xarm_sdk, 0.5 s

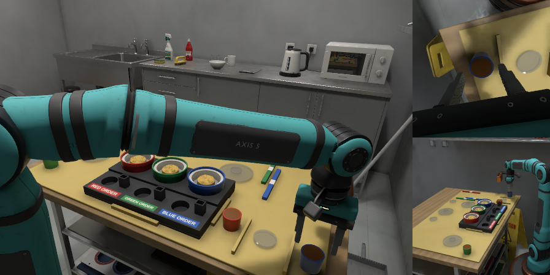R 361 -455 84, 0 0 -100, 11 99 0, 62. Camera -148 -383 527, 86 31 -41, 35 -94 2
arm.set_servo_cartesian([361.0, -454.7, 84.1, 179.9, 0.0, 173.6])
arm.set_gripper_position(481)

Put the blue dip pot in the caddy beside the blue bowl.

arm.set_servo_cartesian([360.3, -454.2, 51.3, 179.9, -0.1, 173.7])
arm.set_gripper_position(435)
